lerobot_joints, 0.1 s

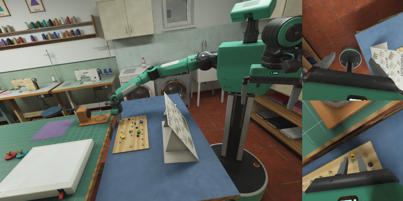R joints 41 76 -57 47 -88 72 -138, 438 -847 871, 0 0 -100, -97 -26 0, 29. L joints 112 21 -93 83 -70 97 -117, 609 50 1254, 0 0 -100, 0 -100 0, 110. Torso joints 710. Base. Camera 1142 -34 1511, -75 -50 -44, -50 86 -12
{"right_j1.pos": 41.1, "right_j2.pos": 76.4, "right_j3.pos": -56.7, "right_j4.pos": 46.9, "right_j5.pos": -87.7, "right_j6.pos": 72.1, "right_j7.pos": -137.9, "right_grip.pos": 26, "left_j1.pos": 112.1, "left_j2.pos": 20.6, "left_j3.pos": -93.3, "left_j4.pos": 83.4, "left_j5.pos": -70.0, "left_j6.pos": 96.8, "left_j7.pos": -116.6, "left_grip.pos": 100, "t1.pos": 709.9, "forward.pos": 0.0, "left.pos": 0.0, "turn_left.pos": 0.0}

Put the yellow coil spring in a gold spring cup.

{"right_j1.pos": 41.1, "right_j2.pos": 76.2, "right_j3.pos": -56.8, "right_j4.pos": 46.7, "right_j5.pos": -87.7, "right_j6.pos": 71.9, "right_j7.pos": -138.0, "right_grip.pos": 26, "left_j1.pos": 112.1, "left_j2.pos": 20.6, "left_j3.pos": -93.3, "left_j4.pos": 83.3, "left_j5.pos": -70.0, "left_j6.pos": 96.8, "left_j7.pos": -116.7, "left_grip.pos": 100, "t1.pos": 709.9, "forward.pos": 0.0, "left.pos": 0.0, "turn_left.pos": 0.0}
